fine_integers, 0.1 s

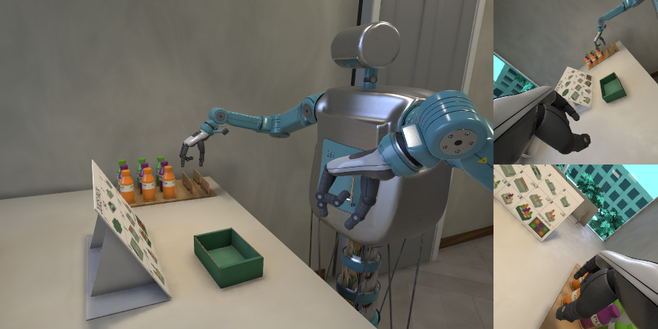R 440 -533 1022, 8 1 -100, 100 6 8, 42, tips 15 11 126, 15 86 128, 5 48 99. L 430 378 1171, 10 -17 -98, -49 85 -20, 17, tips 15 -24 124, 15 -70 125, 6 -43 74. Base. Camera 787 809 1408, -39 -88 -27, -92 40 2
43951,-53250,102206,21190,22429,923,4166,1501,1076,12646,1539,8642,12750,510,4841,9908,43041,37762,117061,-7981,29702,-2974,1733,1525,-2415,12414,1504,-6972,12525,610,-4323,7384,0,0,0

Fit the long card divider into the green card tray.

43964,-53218,102189,21151,22447,896,9587,1501,-1224,12346,2139,10542,12450,310,9941,12608,43040,37756,117048,-7983,29702,-2974,1733,1514,-2438,12411,1483,-6956,12519,586,-4363,7382,0,-9,-3
